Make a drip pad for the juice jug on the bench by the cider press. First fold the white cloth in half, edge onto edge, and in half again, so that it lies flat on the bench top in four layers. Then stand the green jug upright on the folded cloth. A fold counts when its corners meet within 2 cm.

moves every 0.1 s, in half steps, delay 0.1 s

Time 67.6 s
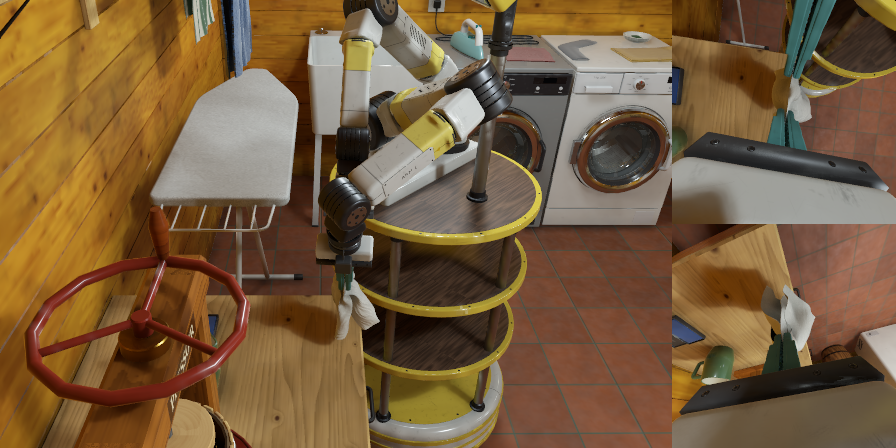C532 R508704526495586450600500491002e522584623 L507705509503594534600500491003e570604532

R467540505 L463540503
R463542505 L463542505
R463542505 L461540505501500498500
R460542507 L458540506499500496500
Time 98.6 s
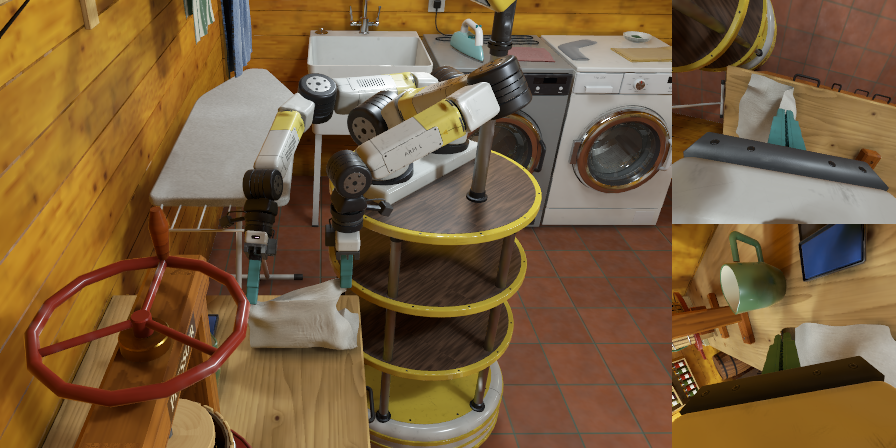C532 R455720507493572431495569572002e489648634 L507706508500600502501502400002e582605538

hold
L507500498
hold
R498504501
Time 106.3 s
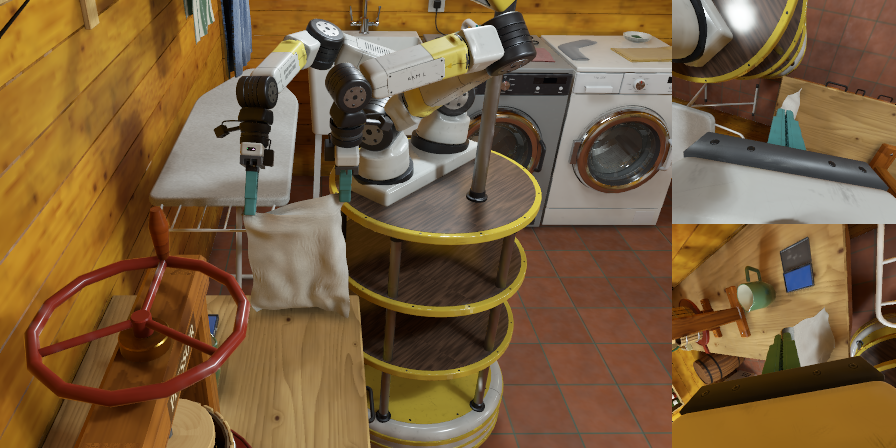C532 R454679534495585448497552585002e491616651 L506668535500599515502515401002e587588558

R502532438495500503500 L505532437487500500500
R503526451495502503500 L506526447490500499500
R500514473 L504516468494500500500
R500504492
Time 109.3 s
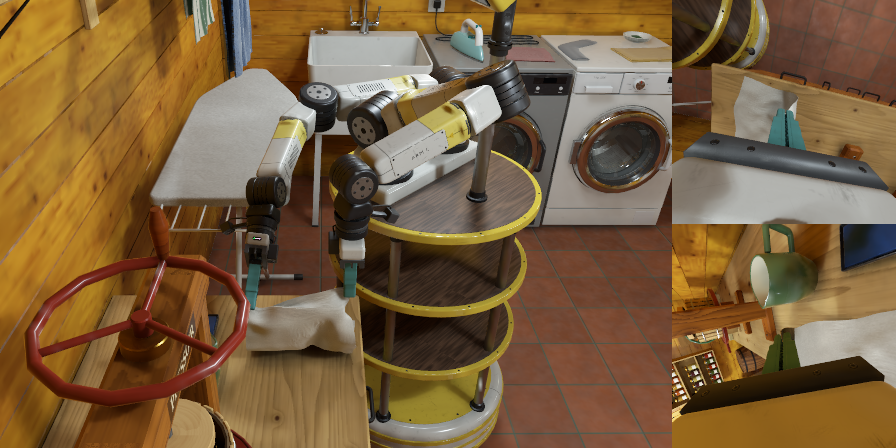C532 R456713496491558419494581559002e490654631 L509703496500600501502501400002e581606537

R497506497497500503500
hold
hold
hold
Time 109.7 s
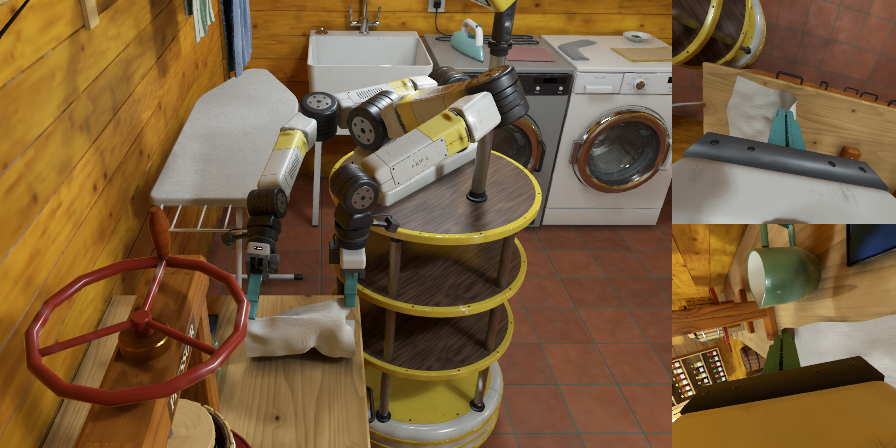C532 R456715494491556418493582557002e491656631 L509704495500600501502501400002e581607537

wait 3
R496478520506502500500 L503478518
R496454539511502499500 L501456536502500499500
R494436553515502498500 L501438551504500499500
R494430559519500500500 L499428556506500500500e509464532
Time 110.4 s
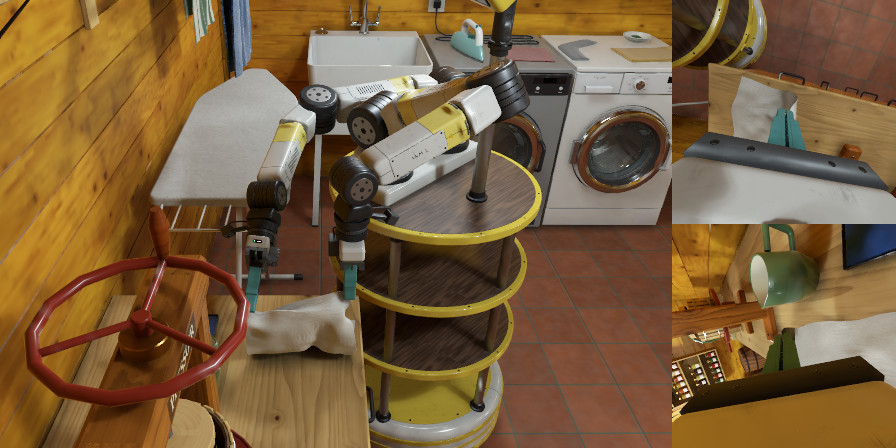C532 R456709499491560421494579561002e489645635 L508698500500600501502501400002e582601541

R495426563521500500500 L498426560508500500500
R496424561521500498500 L498426562508500500500
R495426563521500498500e504438528 L500424563506500500500
R498426562520500498500e506442527 L500426561506500500500
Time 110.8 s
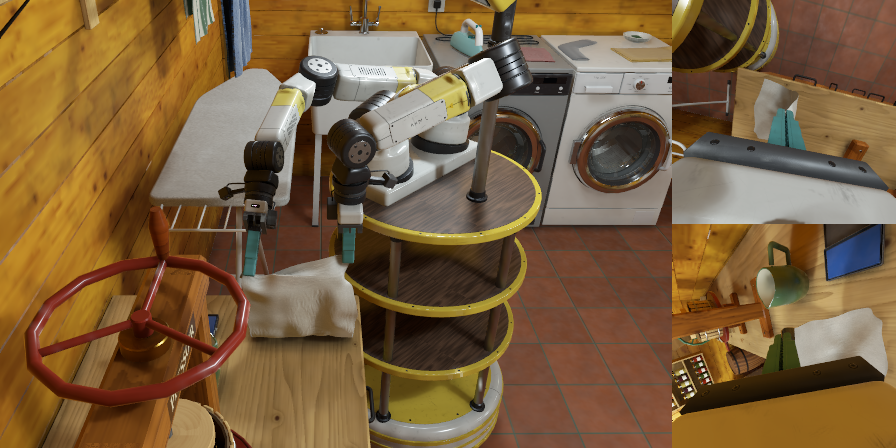C532 R455693512492571430495570571002e489629642 L507683513500600506501506400002e584592550

R498428562520502498500e509442526 L499428558508500500500
R499430558517500499500 L501430559510500501500
R501430557517500499500 L501430557510500501500e508480530
R501430559517500499500 L501432557508500500500e506484527
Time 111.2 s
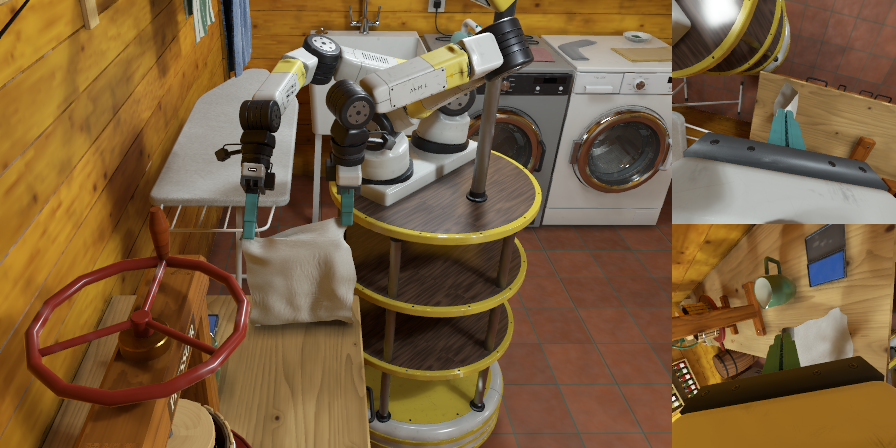C532 R454679524493579439496560580002e491618648 L507668525500599511502511401002e585587558

R500434561515500498500 L503436557508500500500
R500440563515500498500 L502440561508500500500
R500454561515500500500 L503454559510500501500
R501470557511500499500 L502472555511500499500
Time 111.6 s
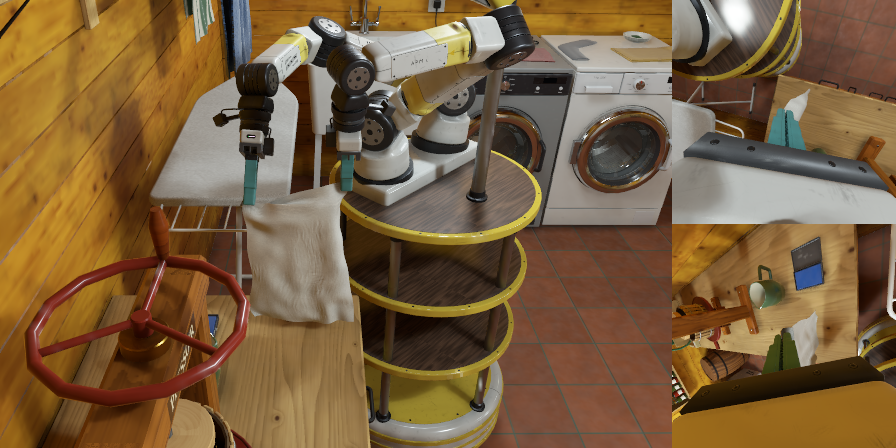C532 R454667535494585447497552585002e493610652 L507656536499599515502515401002e587584563

R502484555508500500500 L503484553511500499500
R499492556508500500500 L503492553508500500500
R502496555508500500500 L502498555508500500500
R502500555506500500500 L502500555510500501500e510508501
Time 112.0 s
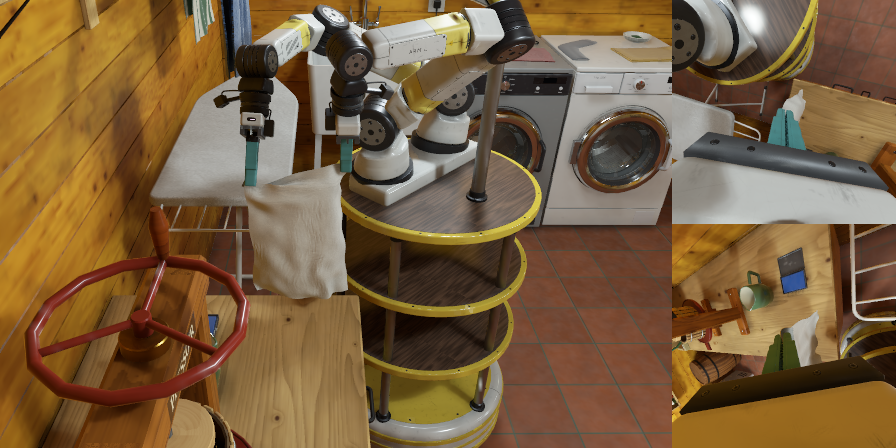C532 R454663549495588454497546589002e495605660 L506652549500598522502522402002e588582567

R502502555506500500500 L503502553510500501500e514520490
R502502555506500500500 L503502553510500501500e512516493
R501502552508500500500 L501500551508500500500e508508500
R502500549506500500500 L502500547508500500500
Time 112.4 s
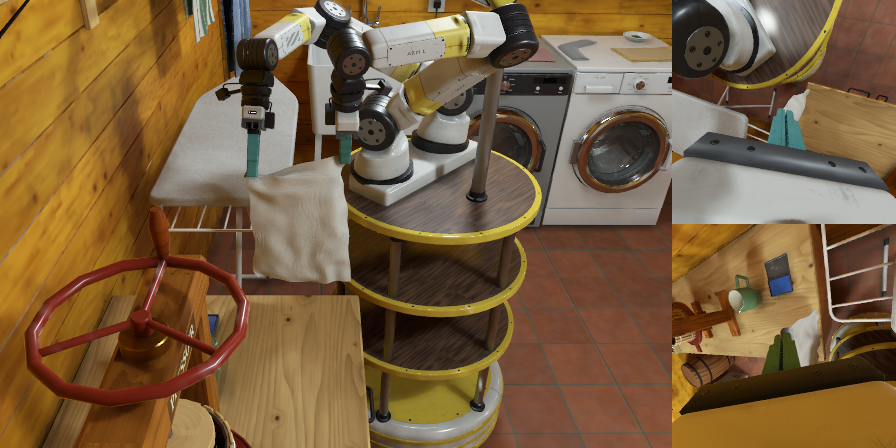C532 R453663558495590457497543590002e496604667 L506653559500596528502528404002e591585567

R503500530 L504500528
R502498513502500501500 L503498509
R503498503
hold
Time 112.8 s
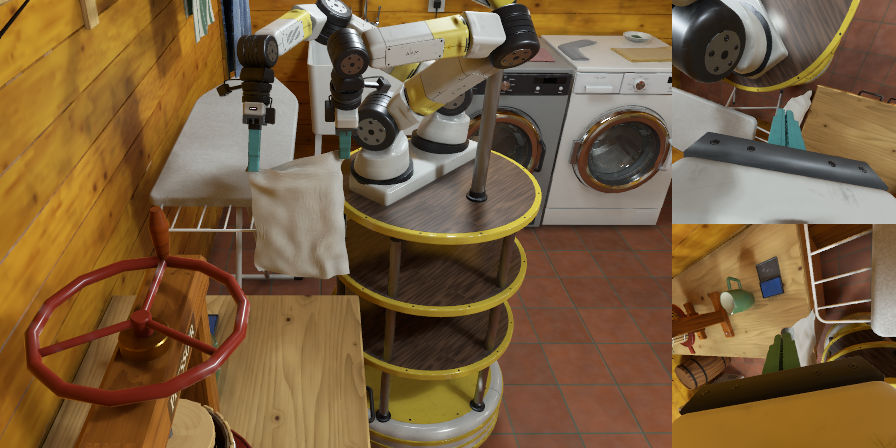C532 R453664565496591459497541591002e496603671 L506653565500595531502531405002e591585567

hold
hold
hold
hold
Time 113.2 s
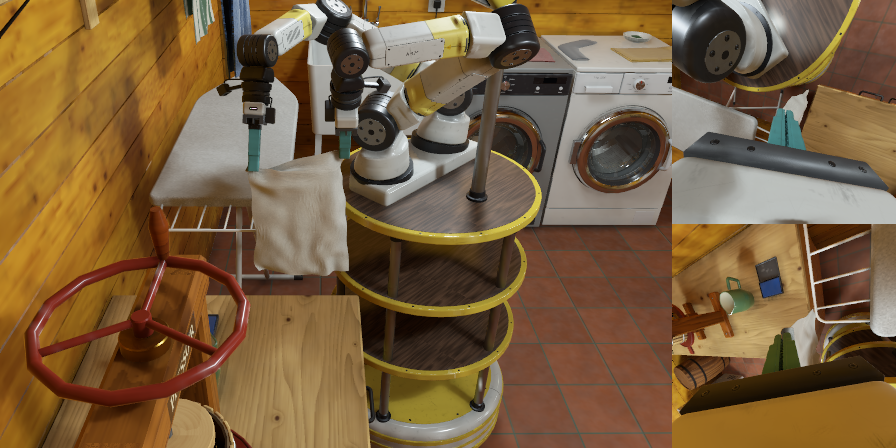C532 R453664565496591459497541591002e496602671 L506653566500595531502531405002e591585567

hold
hold
hold
hold
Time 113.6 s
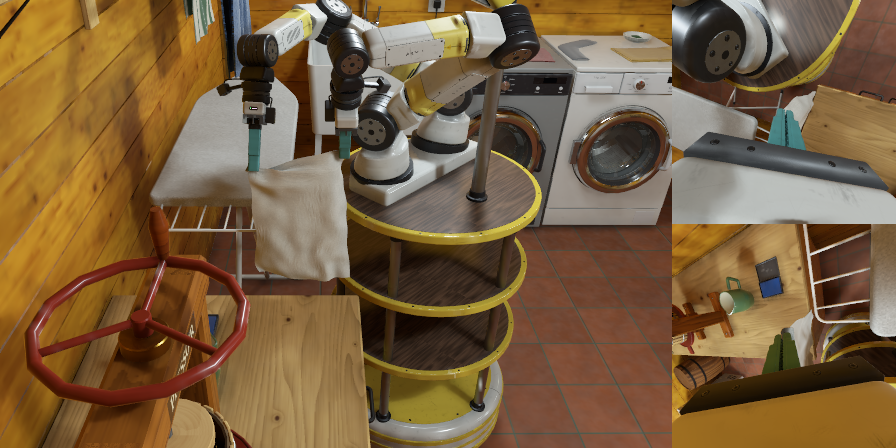C532 R453664565496591459497540591002e496602671 L506653566500595531502531405002e591585567

hold
hold
hold
hold
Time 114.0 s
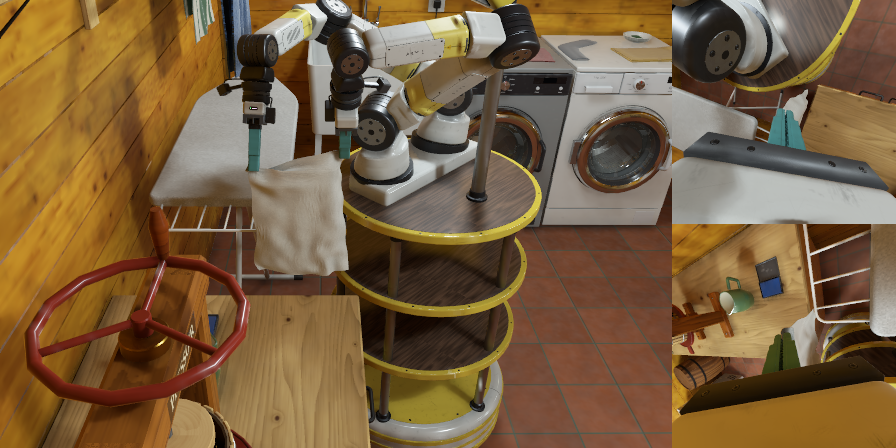C532 R453663565496591459497540591002e496602671 L506653566500595531502531405002e591585567

hold
hold
hold
hold
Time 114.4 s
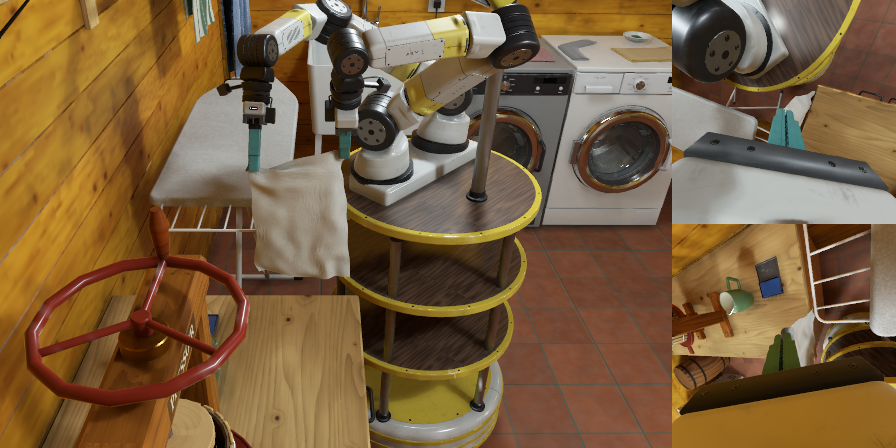C532 R453663565496591459497540591002e496602671 L506653566500595531502531405002e591585567

hold
hold
hold
hold
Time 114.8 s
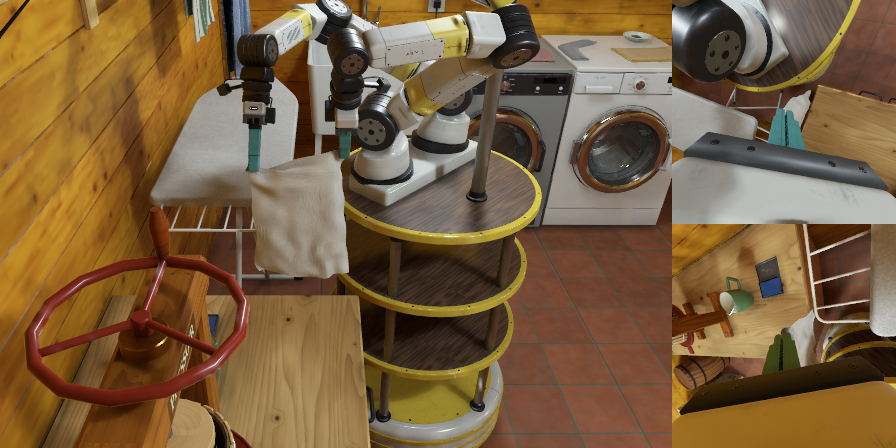C532 R453663565496591459497540591002e496602671 L506653566500595531502531405002e591585567

hold
hold
hold
hold
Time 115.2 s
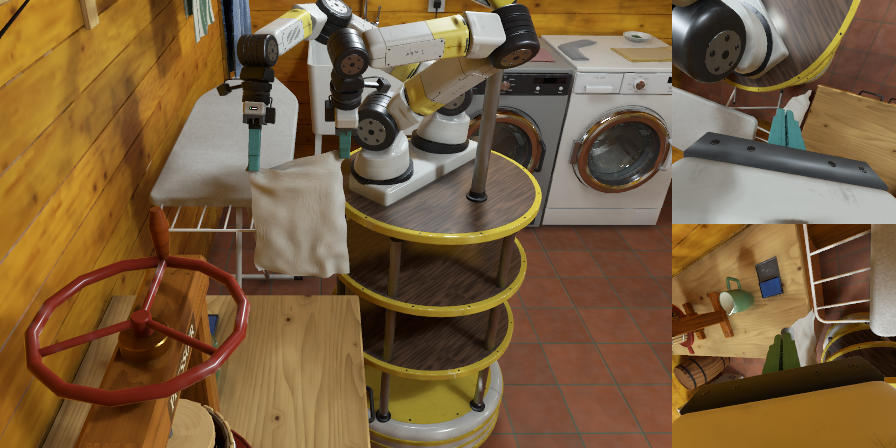C532 R453663565496591459497540591002e496602671 L506653566500595531502531405002e591585567

hold
hold
hold
hold
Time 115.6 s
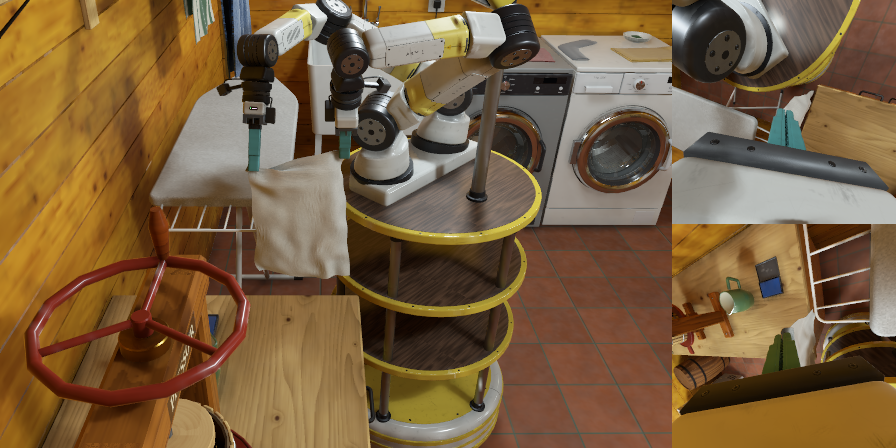C532 R453663565496591459497540591002e496602671 L506653566500595531502531405002e591585567

hold
hold
hold
R501522498e492516500 L502522501
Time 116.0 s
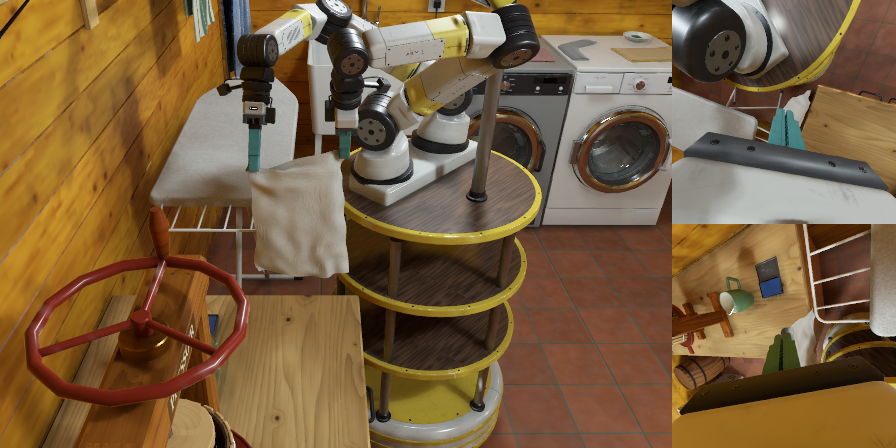C532 R453663565496591459497540591002e496602671 L506653566500595531502531405002e591585567

R499546498 L501544498
R497556497 L499554498
R499556498 L499556498
R499558498 L499556496
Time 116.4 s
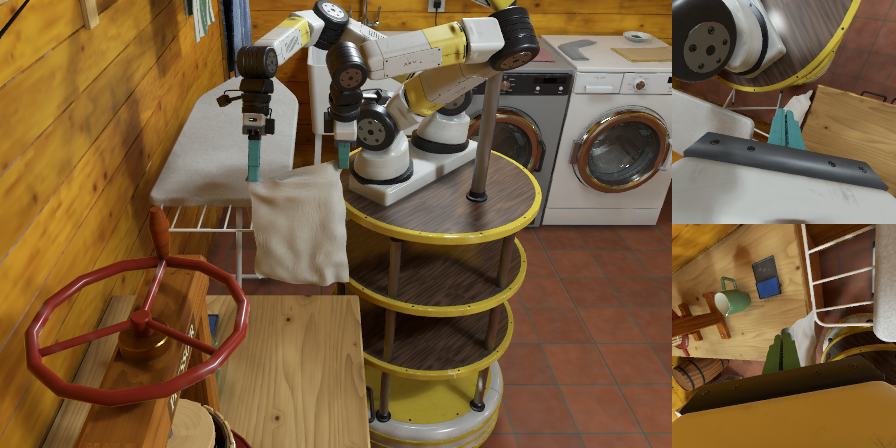C532 R453672565496591459497540591002e494607671 L505661565500595532502532405002e590586565

R497558495 L500556494
R498552485498500501500 L500552485496500501500
R500546473495500503500 L501546475493500502500e491508481
R499540464495500503500 L500540465491500501500e492508479
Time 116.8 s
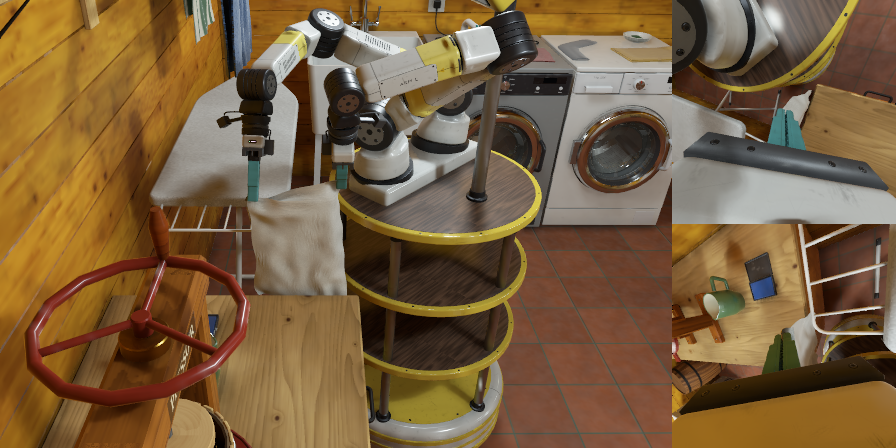C532 R452684563496591459497541591002e492612670 L505673564500595531502531405002e588587561

R498534458493500502500 L501536456492500500500
R499532456491500501500 L501532454490500499500
R499532456491502501500e489534476 L501532454489500501500
R498530458493502504500e491532474 L502532453489500501500
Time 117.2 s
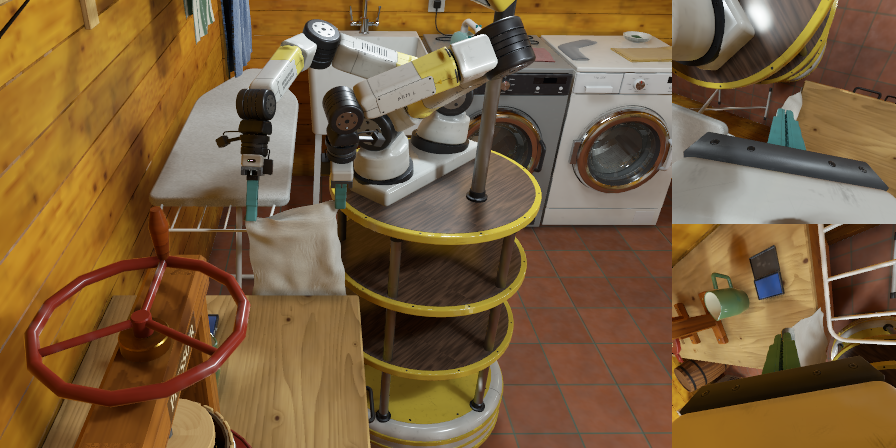C532 R451693554496589454497546589002e489618665 L504682555500597525502525403002e586588556

R499530456493500504500 L502530453489500501500
R500528458493500502500 L501526456490500499500
R501522463493500502500 L502522461492500500500
R500520465493500502500 L504518461492500500500
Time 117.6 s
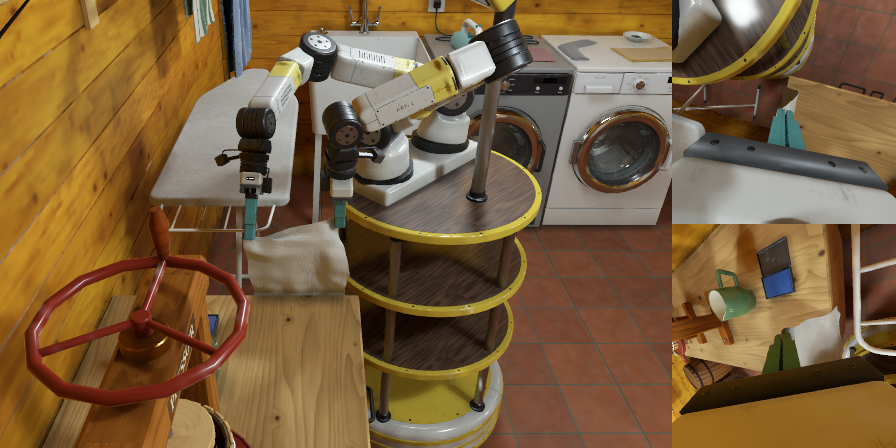C532 R451700544495586449497551586002e487626658 L503689544500598518502518402002e582589552

R502516467493502502500 L505518464491500501500
R502516465493502502500 L504516466494500500500
R502516465493500504500 L504514466494500500500
R500516466491500503500 L503516463494500500500e495510484
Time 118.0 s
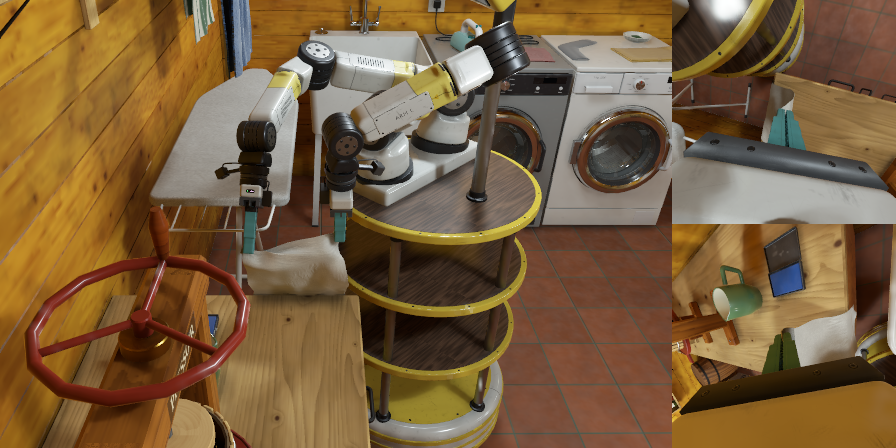C532 R451704536494583445497555583002e487630653 L504693537500599513502513401002e581590550

R502516467491500501500 L502516465494500500500e495512484
R502516467493500502500 L504516466492500500500e493508488
R501516469495500503500 L504514468492500500500
R501508482 L504506480
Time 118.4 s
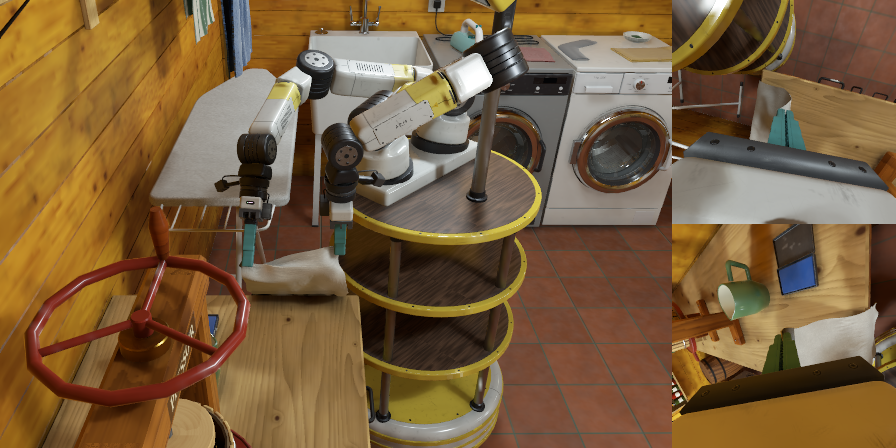C532 R451707529493580440496560580002e487634650 L504697530500600509502509400002e580592547

R502502494498502501500 L504500493
hold
hold
hold
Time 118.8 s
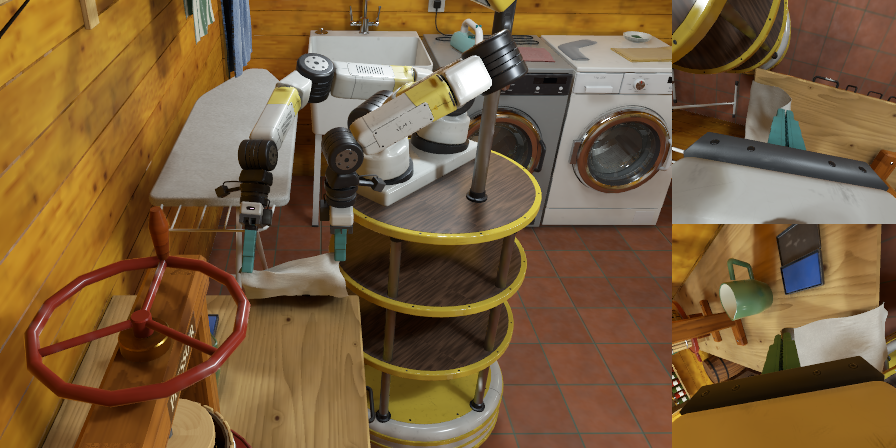C532 R451709527493579439496561579002e487635649 L504698527500600507502507400002e580592546

hold
hold
hold
R500502485496500501500 L505502485
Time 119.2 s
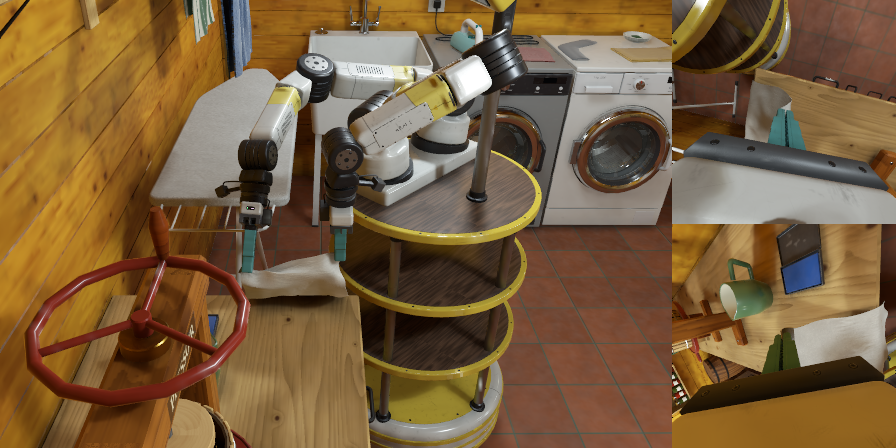C532 R451709527493579439496561579002e487635649 L504698527500600507502507400002e580592546

R501506469491500501500 L506504468498500501500
R503508463491500503500 L507504463
R500506465491500503500 L507504463498500499500
R500508465489500503500 L507504463496500499500
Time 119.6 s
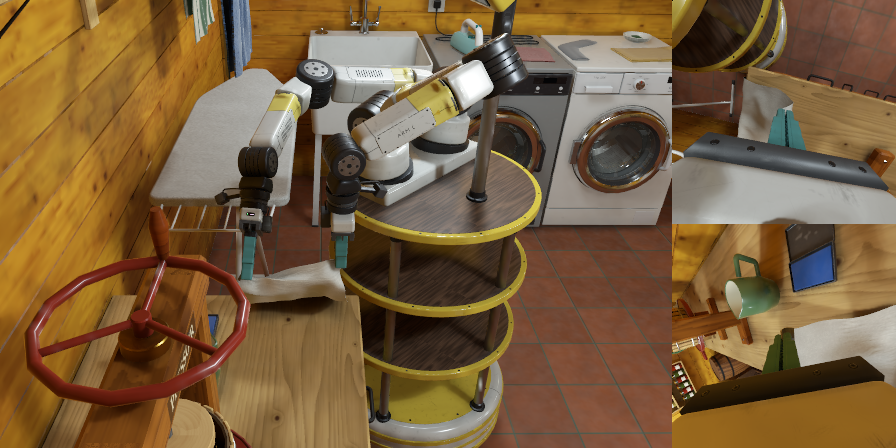C532 R452710521493575434495565576002e487638646 L504699521500600506502506400002e580594545

R500506465489502503500 L507504463
R500506466489502503500 L507504463
R498504466489502503500 L507504463498500501500
R498504466491502503500 L507502464
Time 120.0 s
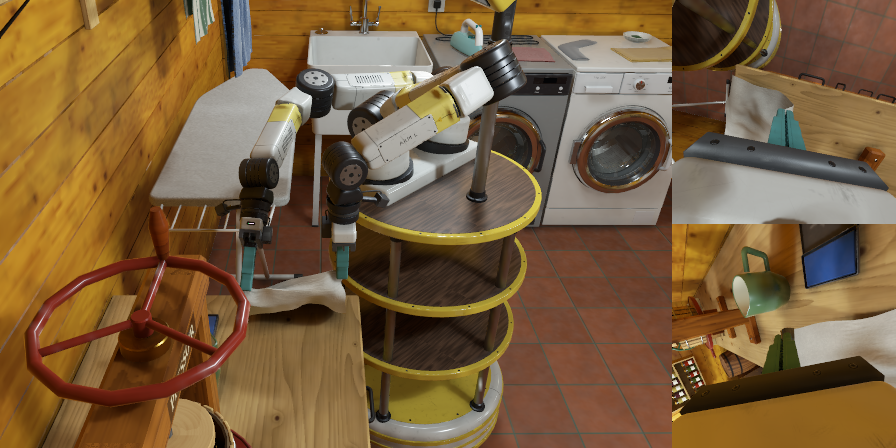C532 R452712512492569428495572569002e487645641 L505701512500600504502504400002e579597542

R499502468491500503500 L508500467496500499500
R499502470491500503500 L507498469
R498502472493502504500 L507498471e499514489
R496498472493502504500 L509498469498500499500
